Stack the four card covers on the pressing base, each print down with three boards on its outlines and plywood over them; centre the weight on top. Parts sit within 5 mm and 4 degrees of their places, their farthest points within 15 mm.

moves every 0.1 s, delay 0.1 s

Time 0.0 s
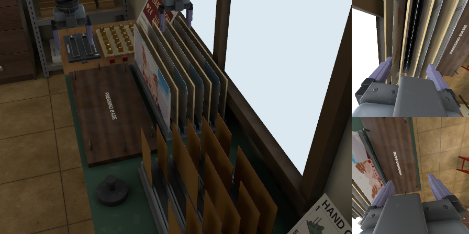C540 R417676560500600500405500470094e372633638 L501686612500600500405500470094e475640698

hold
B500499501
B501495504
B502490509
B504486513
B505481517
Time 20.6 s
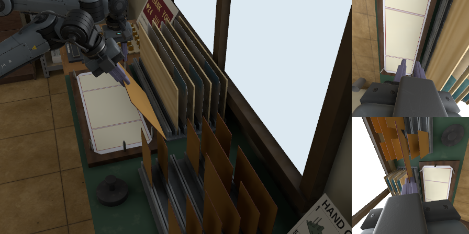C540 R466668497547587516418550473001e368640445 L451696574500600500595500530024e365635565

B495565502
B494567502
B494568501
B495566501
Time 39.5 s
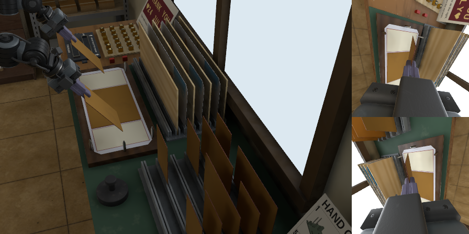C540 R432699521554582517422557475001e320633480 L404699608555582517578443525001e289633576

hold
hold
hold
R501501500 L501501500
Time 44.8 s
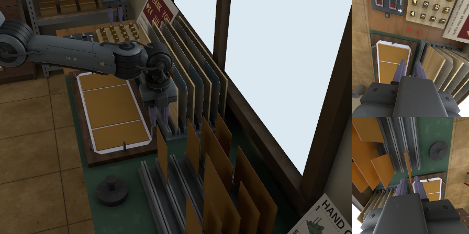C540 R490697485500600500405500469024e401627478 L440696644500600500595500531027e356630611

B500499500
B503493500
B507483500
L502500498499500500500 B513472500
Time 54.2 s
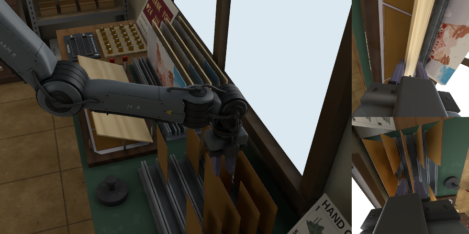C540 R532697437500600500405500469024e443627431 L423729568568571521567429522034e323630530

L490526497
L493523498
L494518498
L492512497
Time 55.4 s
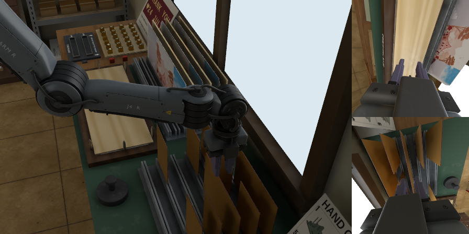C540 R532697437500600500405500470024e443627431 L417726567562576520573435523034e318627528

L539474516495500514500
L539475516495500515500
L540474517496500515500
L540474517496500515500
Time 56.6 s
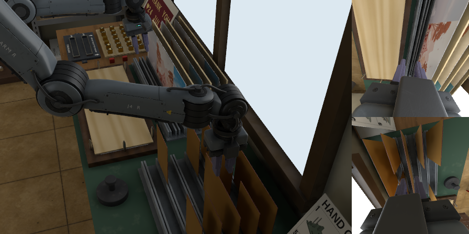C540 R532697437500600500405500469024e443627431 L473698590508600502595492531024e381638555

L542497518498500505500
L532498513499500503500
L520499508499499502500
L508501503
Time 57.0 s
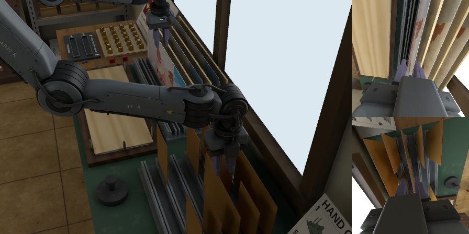C540 R532696437500600500405500469024e443627431 L489696597501600500595499531024e404627564

L503500501500500500500
hold
hold
R501505500 L500505500
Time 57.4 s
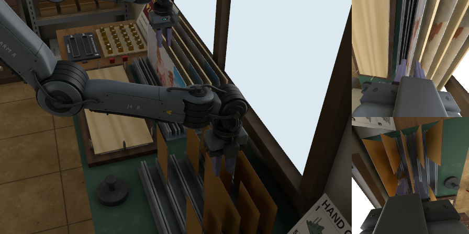C540 R532697437500600500405500469024e443627431 L490696598500600500595500532024e407624565

R501512499 L499511500
R501520499 L500517500
R501525500 L500519500
R501525500 L500516500
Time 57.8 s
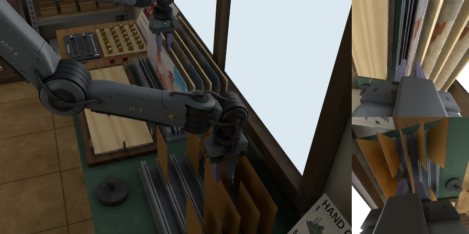C540 R532703437500600500405500470024e445626430 L490702598500600500595500532024e409623566

R501522499 L500513500
R500518499 L500507500
R500513500
R500507500
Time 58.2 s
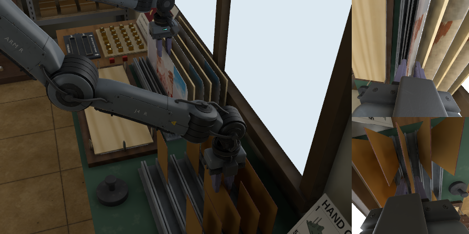C540 R533712436500600500405500469024e449623430 L490707598500600500595500532024e411621566

hold
hold
R500500500500500500476 L500500500500500500476
hold
hold
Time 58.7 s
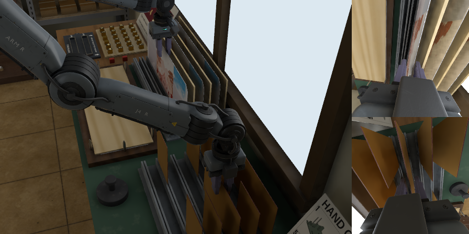C540 R533714436500600500405500470024e450622430 L490707598500600500595500532024e410621566

hold
hold
hold
hold
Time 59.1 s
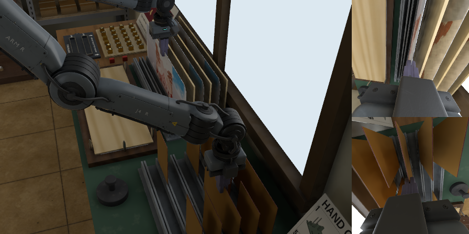C540 R533713436500600500405500470001e450622430 L490707598500600500595500532000e410621566

hold
R499500501
R500496501 L500495500
R500490500 L500489501
R500482500 L501482500
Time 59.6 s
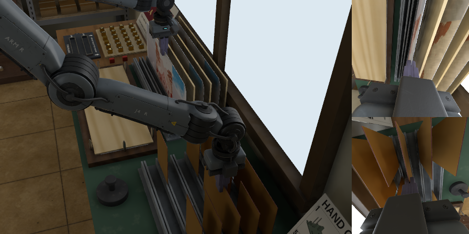C540 R533712437500600500405500470001e449623430 L490705598500600500595500531000e410622566

R500477500 L500478500
R500480499 L500481500
R500486499 L500487500
R500493500 L500493500
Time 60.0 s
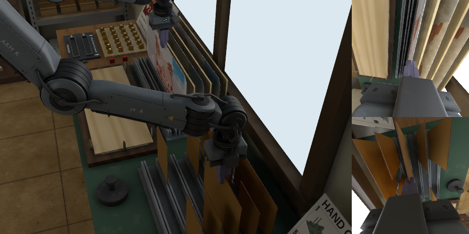C540 R532704436500600500405500470001e445626430 L490697598500600500595500532000e408624565

R500498500
hold
hold
R501492500 L495498497501500498500
R501483500 L488495493502500496500
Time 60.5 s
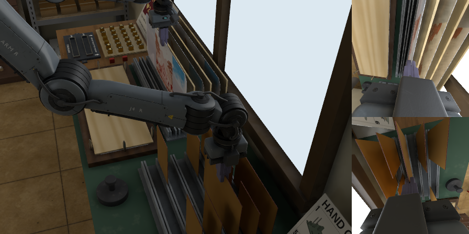C540 R532703436500600500405500470001e445626430 L490696598500600500595500532000e407624565

R499472500 L477492486502500494500
R500461501 L470487482503501492500
R501453500 L464486479503501490500
R501450500 L462487478503500488500
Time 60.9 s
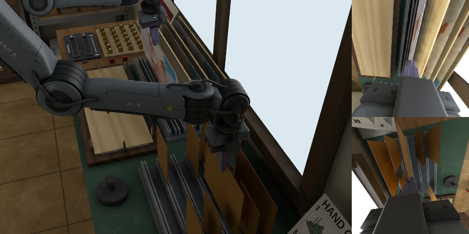C540 R533690437500600500405500470001e443627431 L481692592509600503595490531000e391634559

R500452500 L459494479504500487500e433515477
R500455501 L458502481505500486500
R497465504500500499500 L457509483504500486500
R492478508501500497500 L458512484504500486500
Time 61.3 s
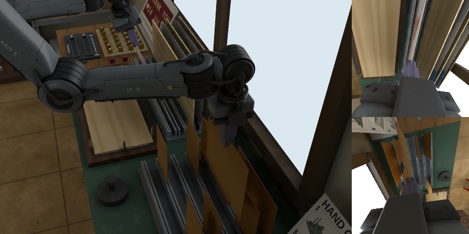C540 R533669437500600500405500470001e443627434 L463689583529595510591470529000e362641548

R482492517502500495500 L458513485505500486500e435487475
R474501526503500492500e464518515 L458513484505500486500e438481478
R469506532503500489500e453520515 L460512485504500487500e445478479
R466505533504500488500e448519509 L464511486504500488500
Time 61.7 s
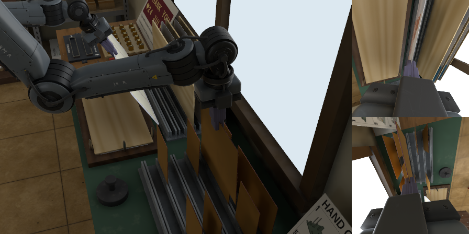C540 R526663444509600503405509470001e434632439 L445694576549586516582449526000e333635536

R465505534504500488500e446516502 L474507490503500490500
R466505534504500488500 L484504493502500494500
R467504534504500488500 L493502497501500497500
R466504533504500488500 L498501499
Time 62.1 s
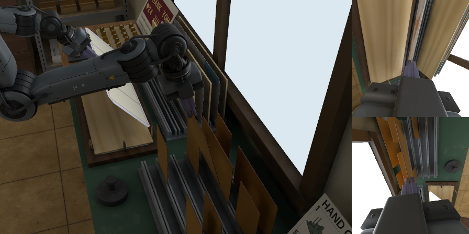C540 R510666459527596509409529471001e410639440 L432698571560577520573436524000e318628530

R468504532504500488500
R471503529503500490500
R478502522502500493500
R486502514502499495500
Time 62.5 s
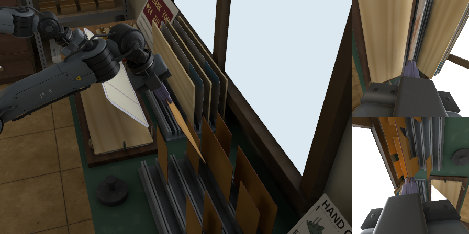C540 R495667473544589513415546473001e397640419 L432698571561577520573436524000e317627530

R494501507
hold
R501500500
hold
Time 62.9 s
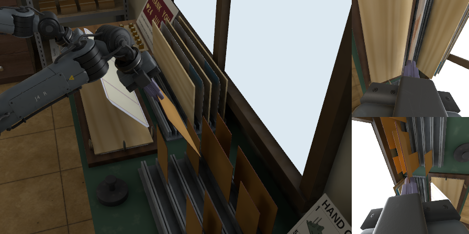C540 R491667477547587515418550473001e399638410 L432698571561577520573436524000e318627530

hold
hold
L499506500500500499500
L498512499501501498500
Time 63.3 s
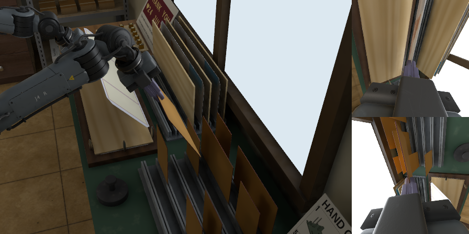C540 R491668477547587515417550473001e399638410 L432698571561576520573436524000e318627530

L498518499501501496500
L497524499501500495500
L497525499501500496500
L498522499501500497500
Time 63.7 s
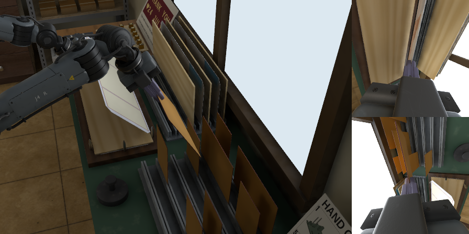C540 R491668477547587515417550473001e399638410 L431707570566573521569431522000e318628531

L501516500501500498500
L502511501500500499530
L502505501
hold
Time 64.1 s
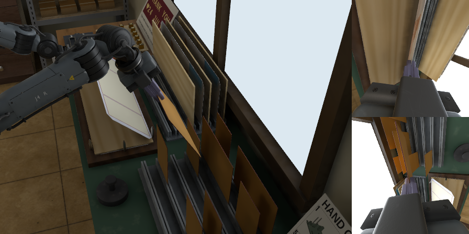C540 R492668477547587515417550473001e399638410 L431714570568571521567429521000e320629532

hold
hold
hold
L499501499
L495506498
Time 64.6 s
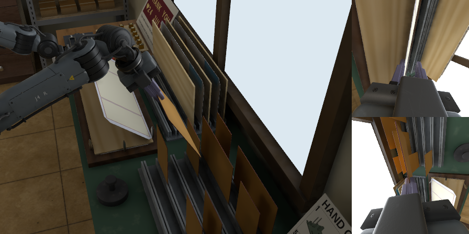C540 R491668477547587515417550473001e399638410 L431714570568571521567429521030e321629532

L490512497
L486519496
L483524495
L483527494
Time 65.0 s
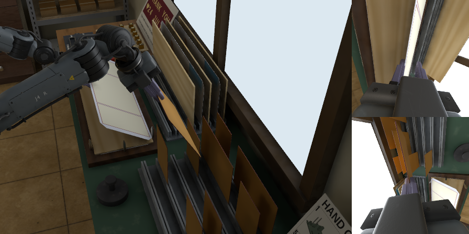C540 R491668477547587515417550473001e399638410 L426721569568571521567429522030e320629532

L485528495
L488527496
L490526497
L493523498
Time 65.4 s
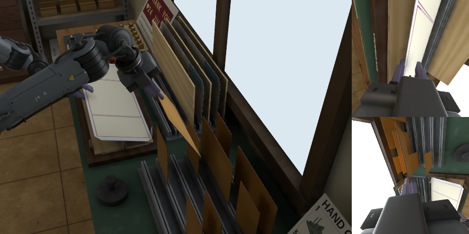C540 R491668477547587515417550473001e399638410 L420733567568571521567429522030e322630532

L494520498
L494515498
L492510497
L490502497
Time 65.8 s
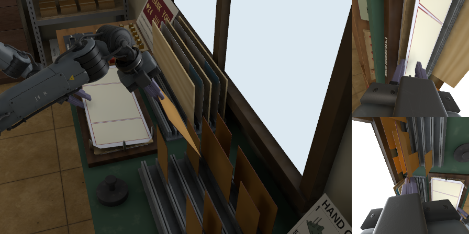C540 R492668477547587515417550473001e399638410 L417741566568571521567429521030e326632534

L488494497
L490480497
L495469497500500501500
L507466498499500504500e484489493
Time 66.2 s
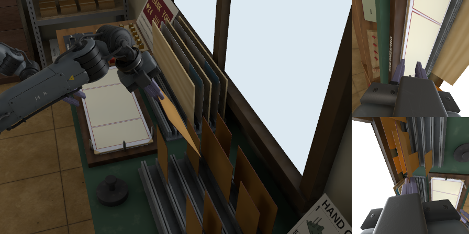C540 R491668477547587515417550473001e399638410 L413735564567571521568430521030e321629532

L520469497498500507500e495496494
L534472497497500510500e510505494
L540476496496499512500e523511495
L544477497496500513500
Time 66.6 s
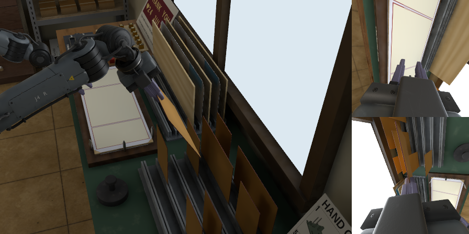C540 R491668477547587515417550473001e399638410 L423722563558580518576439524030e318627529

L543478497496500514500
L542478496496500514500
L542477495495500514500
L542477496495500514500e551517525
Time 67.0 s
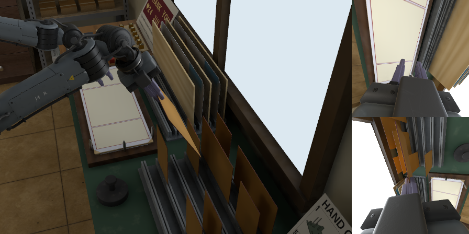C540 R491668477547587515417550473001e399638410 L442712562540591513586458527030e335634529

L543478496496500514497
L543479497496500513497
L545481496496500513500
L546484496496500512500
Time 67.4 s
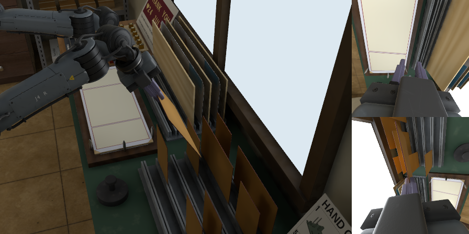C540 R491668477547587515417550473001e399638410 L461702560521598506593478530030e359640541

L547487497497500511500
L545491495497500510500
L542494496497500508497
L532497497498500505500
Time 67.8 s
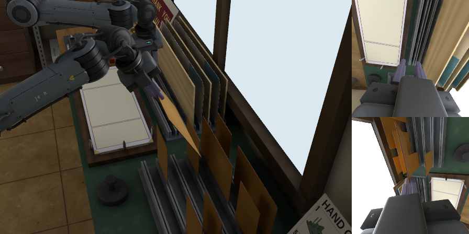C540 R492668477547587515418550473001e399638410 L482697559505600502595495531024e388636548

L520499498499500503500
L508500499499500502500
hold
L500500500
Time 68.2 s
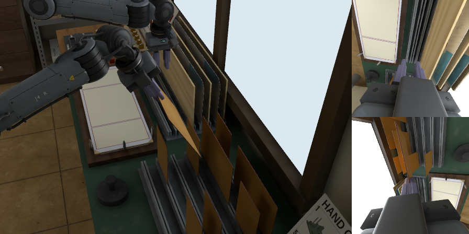C540 R492668477547587515417550473001e399638410 L489696558500600500595500531024e402629547

hold
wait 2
B499503500
B498509500
R499500501 B496517500
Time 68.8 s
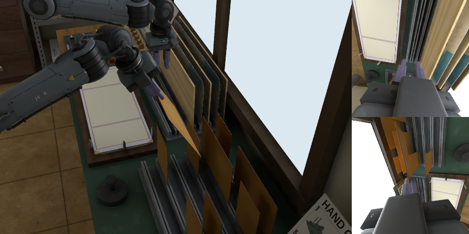C540 R491668477547587515417550473001e398638410 L489696558500600500595500531024e402629548

B494525500
B492534500
B491541500
B489548500
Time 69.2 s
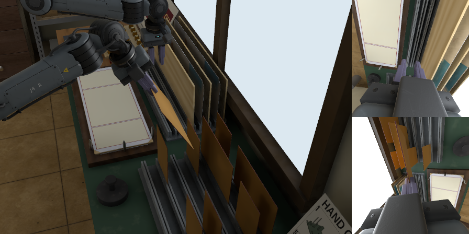C540 R486668486547587515417550473001e393638420 L484697567500600500595500531024e396629557

B487554500
B486558500
B486562501
B485564501
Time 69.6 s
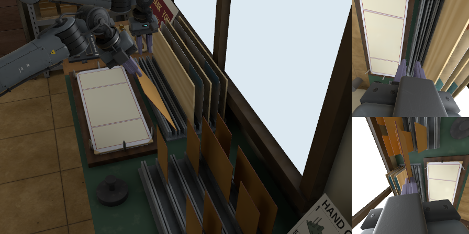C540 R473668507547587515417550473001e380638440 L471697588500600500595500531024e384629578

B484565500
B485565500
B485565500
B485563500
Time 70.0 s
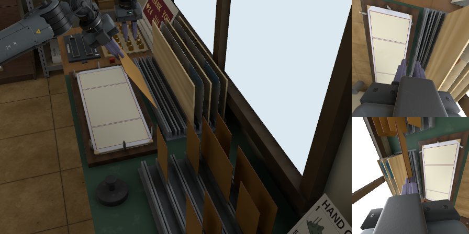C540 R458668533547587515417550473001e365638466 L455697614500600500595500531024e369629603

B486560500
B487555500
B489549500
B490542501
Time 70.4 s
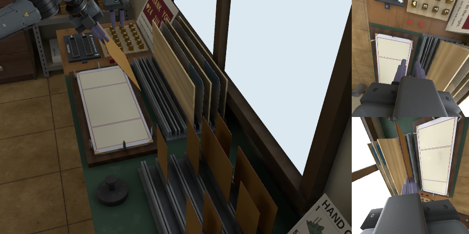C540 R444668557547587515417550473001e351638489 L441696638500600500595500531024e354629627

B492535501
B493528500
B495520500
B497511500
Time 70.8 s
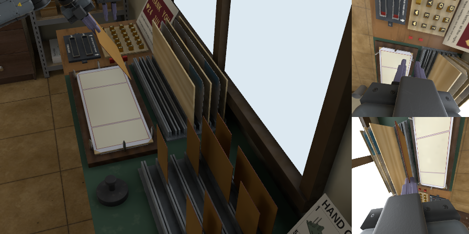C540 R435668571547587515418550473001e342638504 L433696653500600500595500531024e345629641

hold
hold
hold
hold
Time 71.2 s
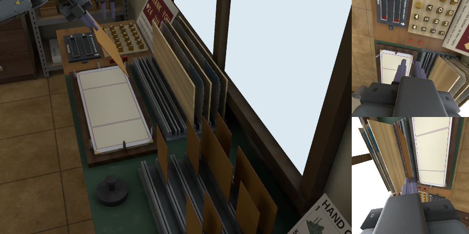C540 R434668573547587515418550473001e341638506 L431696654500600500595500531024e344629644

hold
hold
R499507499501500498500
R499517499501500496500
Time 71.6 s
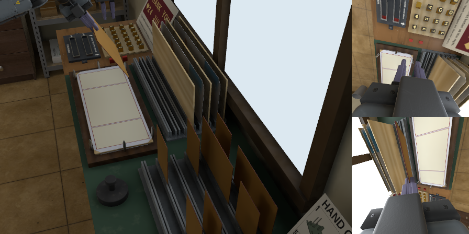C540 R433668573547587515418550473001e341638506 L431696655500600500595500531024e344629644

R497529498502500493500
R497538498503500490500
R495546496504500489500
R495549496504500488500
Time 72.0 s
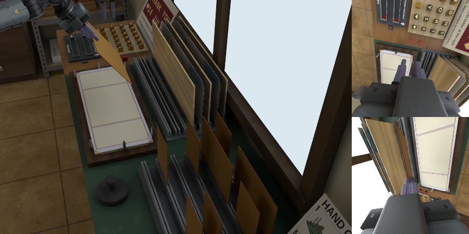C540 R433680573556581518423559475001e347632491 L431696655500600500595500531024e344629644

R494550496504500488500
R494549496504500488500e491505509
R495547497503500489500e493507515
R496544498503500490500e494509520
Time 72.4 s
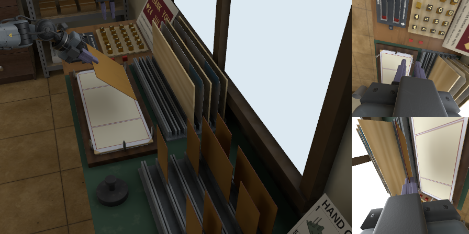C540 R430702571569569523435573479001e345632490 L431696655500600500595500531024e344629644

R497539500503500492500e496510522
R498534499502500494500e499509522
R499525500e501506517
R500516500500500499523
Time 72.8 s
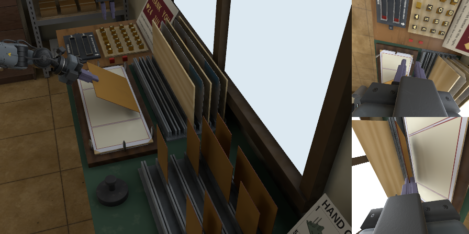C540 R429719570577558525445581482001e343636499 L431696655500600500595500531024e344629644

R500507500
hold
R500500500
hold
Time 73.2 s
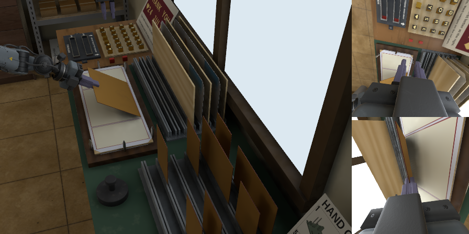C540 R429724570578557525446582482005e344637503 L431696655500600500595500531024e344629644

hold
R499501500
R496506499
R491513497
